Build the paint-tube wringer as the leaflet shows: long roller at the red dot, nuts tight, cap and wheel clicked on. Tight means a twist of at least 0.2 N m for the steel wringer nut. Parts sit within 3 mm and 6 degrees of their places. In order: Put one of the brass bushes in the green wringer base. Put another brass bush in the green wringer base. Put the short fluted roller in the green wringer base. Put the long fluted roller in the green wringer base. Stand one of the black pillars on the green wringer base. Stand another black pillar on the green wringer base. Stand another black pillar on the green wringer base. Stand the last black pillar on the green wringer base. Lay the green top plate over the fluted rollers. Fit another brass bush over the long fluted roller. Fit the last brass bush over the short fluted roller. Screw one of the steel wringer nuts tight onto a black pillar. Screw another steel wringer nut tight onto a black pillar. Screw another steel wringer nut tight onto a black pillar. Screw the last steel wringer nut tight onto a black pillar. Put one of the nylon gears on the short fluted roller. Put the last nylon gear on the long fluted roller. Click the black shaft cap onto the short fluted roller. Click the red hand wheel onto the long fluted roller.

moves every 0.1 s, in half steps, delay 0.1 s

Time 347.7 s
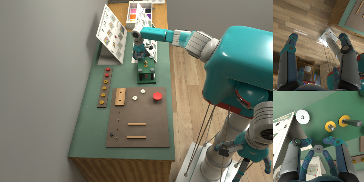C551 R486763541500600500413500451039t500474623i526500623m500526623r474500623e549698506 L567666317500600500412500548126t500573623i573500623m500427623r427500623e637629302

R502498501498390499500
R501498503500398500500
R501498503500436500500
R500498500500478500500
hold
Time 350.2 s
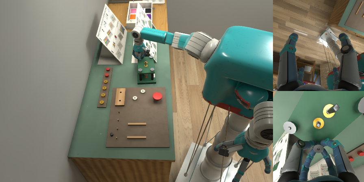C551 R486764541500600500400500505020t500483622i517500622m500517623r483500622e548702504 L567666317500600500412500548126t500573623i573500623m500427623r427500623e637629302

R500496500502606501500
R500496500502604501500
R500496500502606501500
R500496500501604503500
R500496500501604503500e482522476
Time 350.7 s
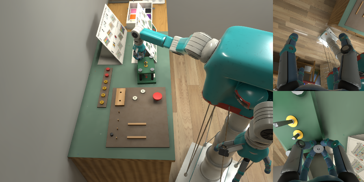C551 R486764541500600500456500590020t500483622i517500622m500517623r483500622e546707500 L567666317500600500412500548126t500573623i573500623m500427623r427500623e637629302

R500494500502606501500
R500496500500606500500
R500496500502604501500
R500494500502604501500
R500494500502604501500
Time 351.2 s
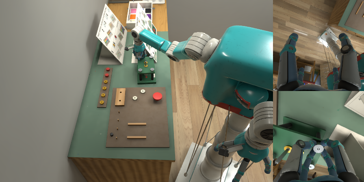C551 R486764541500600500550500587020t500483622i517500622m500517623r483500622e541712494 L567666317500600500412500548126t500573623i573500623m500427623r427500623e637629302

R500494500502606501500
R500494500502600501500
R500494500500562500500
hold
hold
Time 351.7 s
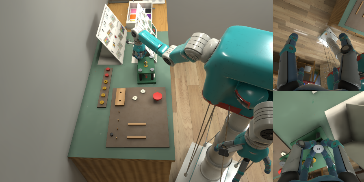C551 R486764541500600500596500528020t500483622i517500622m500517623r483500622e536715489 L567666317500600500412500548126t500573623i573500623m500427623r427500623e637629302

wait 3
R500492500
R500490500
hold
hold
Rt500508496i489500494m500488494r512500494
Rt500501500i499500500m500499500r501500500
R500492500500496500500t500498500i501500500m500501500r499500500
R501492498500490500500t500497500i502500500m500502500r498500500
R503496499500474500500t500496499i504500499m500503499r497500499
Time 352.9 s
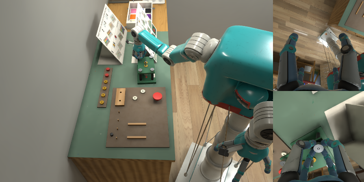C551 R486763541500600500596500529023t500482623i518500623m500519624r482500623e536715489 L567666317500600500412500548126t500573623i573500623m500427623r427500623e637629302

R503500499500456500500t500495500i506500500m500506499r495500499
R502500501500430500500t500495500i506500500r495500500
R502500501499406497500
R502498501499394497500r498500501
R500498500498392499500t500499501
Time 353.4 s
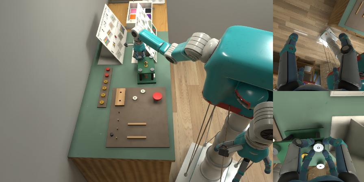C551 R487763541500600500568499573036t500476623i524500623m500525623r476500623e539713492 L567666317500600500412500548126t500573623i573500623m500427623r427500623e637629302

R500498500498392499500r499500500
R500498500498392499500
R502498501498390499500
R502498501498392499500
R500498500498392499500
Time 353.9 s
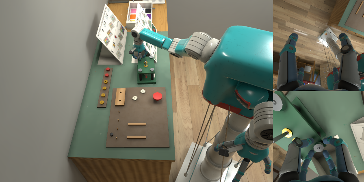C551 R486763541500600501475500597037t500475623i525500623m500526623r475500623e544708498 L567666317500600500412500548126t500573623i573500623m500427623r427500623e637629302

R500498500498392499500
R500498500498392499500
R502498501498390499500
R502498501498392499500
R502498501498394499500
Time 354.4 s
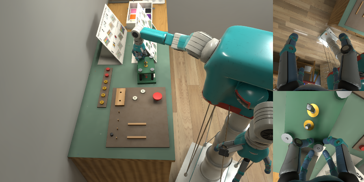C551 R486763541500600500405500531037t500475623i525500623m500526623r475500623e548702503 L567666317500600500412500548126t500573623i573500623m500427623r427500623e637629302

R500498500498392499500e504486511
R499498502500390500500
R500498500500392500500
R500496500498392499500
R502498501498392499500
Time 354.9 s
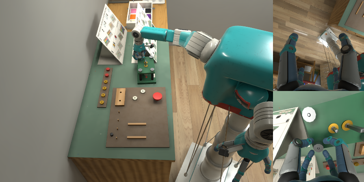C551 R486763541500600500422500437037t500475623i525500623m500526623r475500623e549697507 L567666317500600500412500548126t500573623i573500623m500427623r427500623e637629302

R502498501498398499500
R500498500500438500500
R500498500500476500500
hold
hold
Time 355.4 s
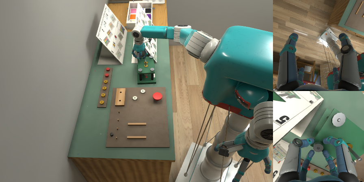C551 R486763541500600500479500402037t500475623i525500623m500526623r475500623e549693509 L567666317500600500412500548126t500573623i573500623m500427623r427500623e637629302

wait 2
R500500500
R499502502
hold
R502498501
hold
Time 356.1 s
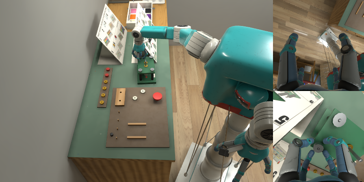C551 R486763541500600500479500402037t500475623i525500623m500526623r475500623e549694509 L567666317500600500412500548126t500573623i573500623m500427623r427500623e637629302

R502498501
Rt500506499i496500500m500496500r504500500
hold
R500498500500502500500t500505500r504500501
Rt500504500i496500500m500496500r504500500
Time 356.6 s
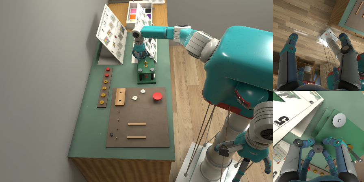C551 R487763541500600500479500402031t500479623i523500623m500523623r477500623e549694509 L567666317500600500412500548126t500573623i573500623m500427623r427500623e637629302

R500498500500504500500t500504500i496500500m500496500r505500500
R500498500500506500500t500505500m500496500r506500499
R500498500500510500500t500499500i496500500m500496500r505500500
R500498500500516500500t500499500i496500501m500496501r500500499
R502498501500530500500i496500500m500501500
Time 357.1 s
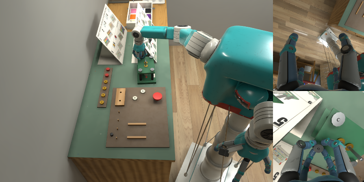C551 R486763541500600500474500403023t500483624i518500623m500519623r482500624e549694509 L567666317500600500412500548126t500573623i573500623m500427623r427500623e637629302

R502498501500548500500t500505498i496500498m500496498r506500497
R500500500502568501500t500511495i488500493m500486493r516500493
R500498500502586501500t500514494i484500491m500482491r521500491e499522488
R500498500500598500500t500512494r519500491
R500498500500602500500
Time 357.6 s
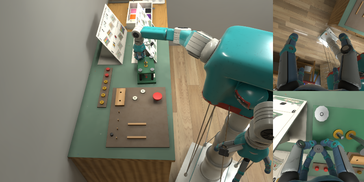C551 R487763541500600500430500429020t500484623i516500622m500517623r482500623e549697507 L567666317500600500412500548126t500573623i573500623m500427623r427500623e637629302

R500498500502606501500
R500498500501604503500
R500496500501604503500
R499498502502604501500
R499498502500604500500
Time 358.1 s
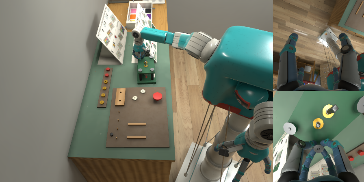C551 R486763541500600500401500516020t500484623i516500622m500517623r483500623e548702504 L567666317500600500412500548126t500573623i573500623m500427623r427500623e637629302

R499496502500606500500t500512494i484500491m501482491r519500490
R501496503502604501500t500511495i485500492m501483492r518500491e488524479
R501496503502604501500
R502496501502604501500t500513493i483500490m501481490r521500489
R502496501502604501500i484500491m501483490r519500489
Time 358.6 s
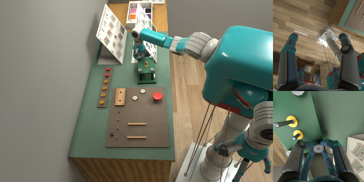C551 R486764541500600500457500590020t500484623i516500622m500517623r483500623e545708499 L567666317500600500412500548126t500573623i573500623m500427623r427500623e637629302

R502496501502604501500t500511494i485501492m501484491r518501490
R502496501502604501500m501484491
R502496501502604501500t500513493i482501490m501481490r520501489
R502496501501604503500t500515492i480501489m501479488r523501487
R502496501502602501500t500516491i478501487m501477486r525501485
